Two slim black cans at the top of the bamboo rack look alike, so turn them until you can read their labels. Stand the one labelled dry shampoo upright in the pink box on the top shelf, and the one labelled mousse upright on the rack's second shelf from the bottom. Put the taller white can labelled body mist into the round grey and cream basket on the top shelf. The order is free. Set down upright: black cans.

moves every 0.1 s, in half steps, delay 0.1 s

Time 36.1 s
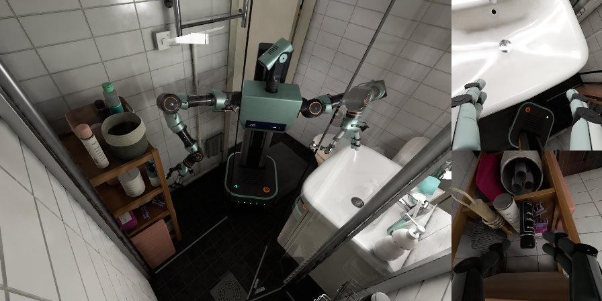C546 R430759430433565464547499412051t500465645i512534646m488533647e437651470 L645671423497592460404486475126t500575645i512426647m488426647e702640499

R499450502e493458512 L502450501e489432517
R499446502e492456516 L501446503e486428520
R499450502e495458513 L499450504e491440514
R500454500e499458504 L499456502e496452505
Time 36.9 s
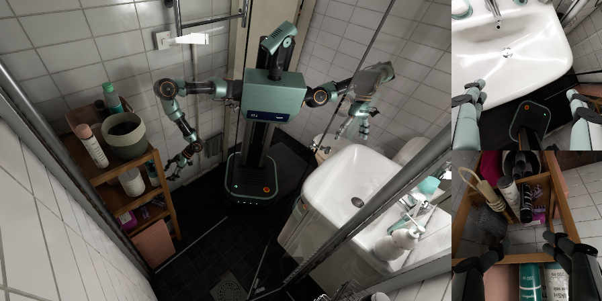C546 R430740430433565464547499412051t500465645i512534646m488533647e436634473 L645652423497592460404486475126t500575645i512426647m488426647e699618502

R499458502e501458496 L501458503e501462496
R499456502e501458498 L501456503e500456500
R502454501e500456500 L501456503e497452503
R502454501e500456500 L501456503e499454502
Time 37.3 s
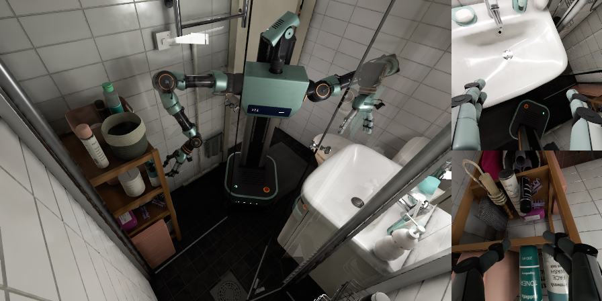C546 R430730430433565464547499412051t500465645i512534646m488533647e436625473 L645643423497592460404486475126t500575645i512426647m488426647e699609502

R499460502e501460496 L499460502e501464496
R499460502e501460498 L499458502e501460498
R499456502e500456500 L501456503e499454502
R499454502e500456500 L501456503e499454502
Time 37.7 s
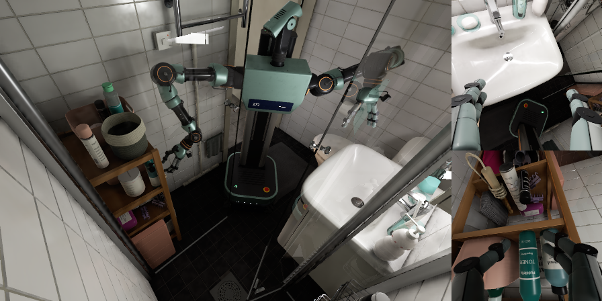C546 R430722430433565464547499412051t500465645i512534646m488533647e436616473 L645634423497592460404486475126t500575645i512426647m488426647e699600502

R499456502e501458498 L501458503e501460498
R501458503e502458494 L501458503e501462496
R501458503e502458494 L499458502e501460498
R499456502e501458498 L499458502e500456500
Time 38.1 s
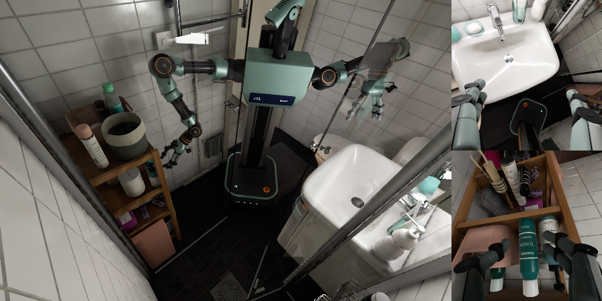C546 R430713430433565464547499412051t500465645i512534646m488533647e436607473 L645625423497592460404486475126t500575645i512426647m488426647e699591502

R499456502e501456496 L501458503e501460496
R499458502e502456494 L501458503e503462497
R502462501e506458489 L501462503e505470491
R502468501e510458478 L501468503e514488480
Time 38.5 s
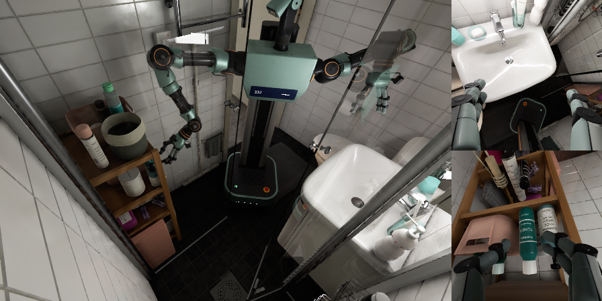C546 R430704430433565464547499412051t500465645i512534646m488533647e436598473 L645616423497592460404486475126t500575645i512426647m488426647e700582502

R500476500e510468480 L501476503e513498477
R499488502e504484491 L502490501e506498489
R501494503 Le500496500
hold
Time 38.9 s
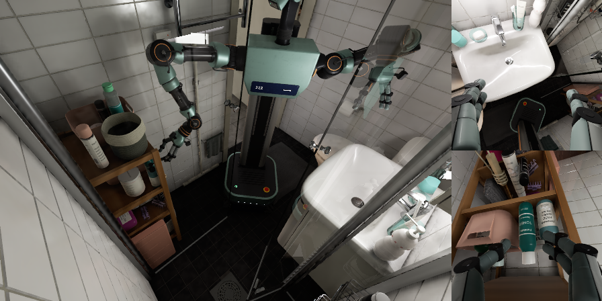C546 R430700430433565464547499412051t500465645i512534646m488533647e437592470 L645613422497592460404486475126t500575645i512426647m488426647e702581498

hold
hold
R503492499t500499500i500501500m500501500
R512458485506494502500t500497500i500503500m500504500
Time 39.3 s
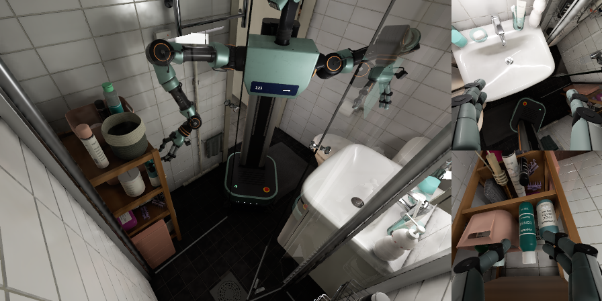C546 R430700430433565464547499412051t500465645i512534646m488533647e437592470 L645612423497592460404486475126t500575645i512426647m488426647e702581499

R522420470512486507500
R526402465514480509500 L500496504
R526398465513478511500m500501500
R524398466510476512500
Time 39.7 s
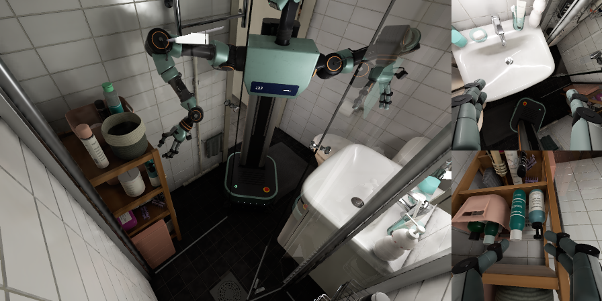C546 R435684424434565462556508418057t500463645i512536646m488537647e435586478 L645612423497592460404486475126t500575645i512426647m488426647e702580499

R522400465510474514500
R517398466508474518500
R511398470505476521500
R506396472503476525500
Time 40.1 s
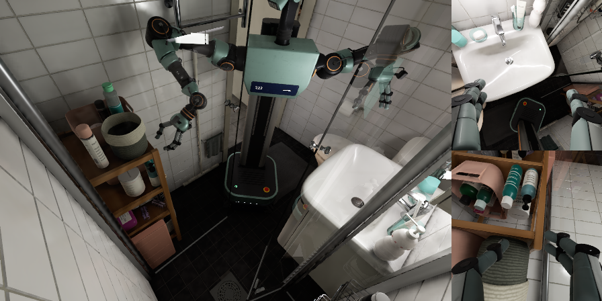C546 R439663416435561454568521430057t500463645i512536646m488537647e434580488 L645612423497592460404486475126t500575645i512426647m488426647e701580499

R499396474505476527500
R490398475504480529500
R484398475501484532500
R473398475500488534500
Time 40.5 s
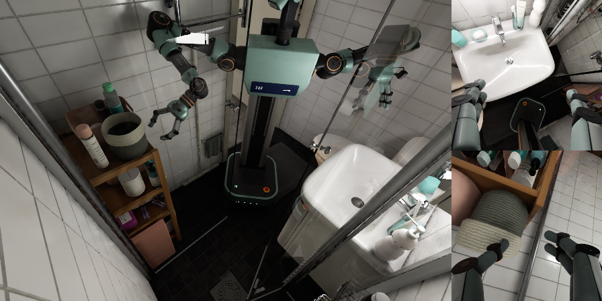C546 R438640410432549446573537442057t500463645i512536646m488537647e434577497 L645612423497592460404486475126t500575645i512426647m488426647e701580499

R462406477502494535500
R445412477502500533500
R432424476502504529500
R417444475501510520500
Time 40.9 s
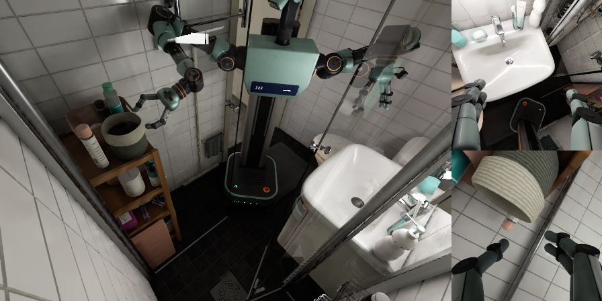C546 R429621404424533444564555446057t500463645i512536646m488537647e436573500 L645612423497592460404486475126t500575645i512426647m488426647e701580499

R409464476502516511500
R403486478501518498500
R405500481497520486500
R421512489491520478500
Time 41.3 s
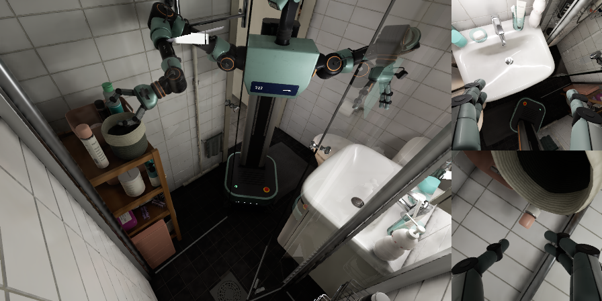C546 R409615399417530453555558440057t500462645i512536646m488537647e437570499 L645612422497592460404486475126t500575645i512426647m488426647e701580499

R438514494489520472500
R460514498487516467500
R474510496485512466500
R484508496484512468500
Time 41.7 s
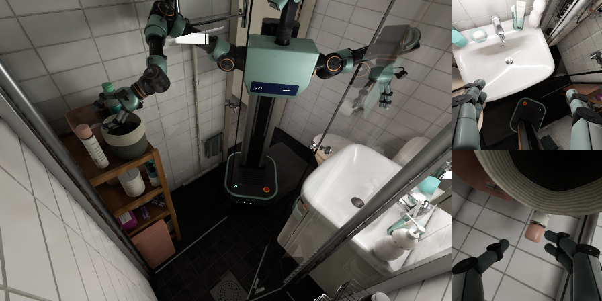C546 R397618397419544461556541428057t500462645i512536646m488537647e439568495 L645612423497592460404486475126t500575645i512426647m488426647e701580499

R491504496483512470500
R498502495482510468500
R502500494482508468500
R507498494482508470500
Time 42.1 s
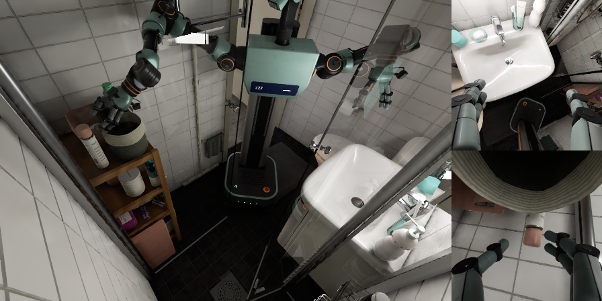C546 R395620395428557461557517420057t500462645i512536646m488537647e440567495 L645612423497592460404486475126t500575645i512426647m488426647e701580499

R508494495481506471500
R508494497487504482500
hold
hold
